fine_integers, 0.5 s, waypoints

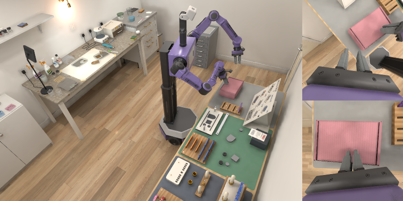R 474 42 102, 46 -2 -89, -2 -100 1, 10. L 534 249 209, 22 -39 -89, -87 -48 0, 27. Base. Camera 520 -1615 1461, -35 63 -70, 92 38 -11
47406,4247,10198,30398,-292,7323,1038,53392,24942,20892,24545,-14463,5812,2707,0,0,0

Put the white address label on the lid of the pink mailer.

50736,-7354,13347,28020,3828,7676,1800,55004,18507,14366,18407,-20841,4216,2720,0,0,-12
